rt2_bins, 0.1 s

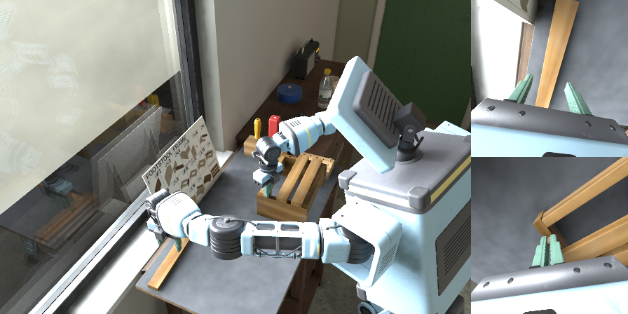R 489 96 976, -1 0 -100, 1 -100 0, 6. L 588 493 929, -1 -1 -100, -92 -39 1, 64. Base. Camera -294 955 2078, 58 -52 -62, -69 -72 -4

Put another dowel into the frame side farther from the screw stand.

0 128 128 125 128 128 128 255 128 128 128 128 128 128 106 128 128 128
